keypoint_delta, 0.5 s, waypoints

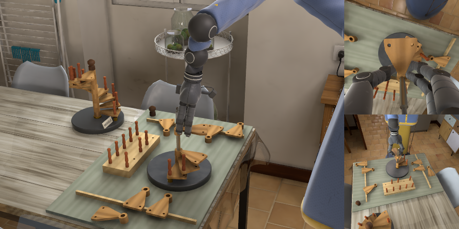R 22 783 1404, -15 99 -2, -21 -5 -98, 26, tips 0 -25 176, 15 26 178, -15 22 178. Base. Camera 1735, -1 46 89, 100 3 0

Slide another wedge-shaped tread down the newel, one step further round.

R501565499496499487502500516t500513496i500487496m500493498 B500500500
